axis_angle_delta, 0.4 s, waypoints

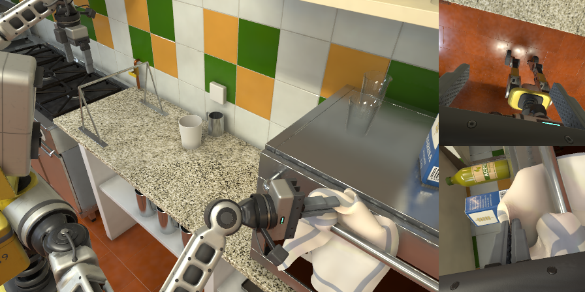R 404 -632 1403, 81 -59 -6, -7 0 -100, 2. L 376 222 1439, 0 0 -100, 0 -100 0, 110. Camera -59 -770 1872, 59 54 -61, 68 -74 1

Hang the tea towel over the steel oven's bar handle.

right position: -4.4 -0.2 -4.5; rotation: 0.00 1.00 0.01 6.2; gripper: 0.5
left position: 0.0 0.0 0.0
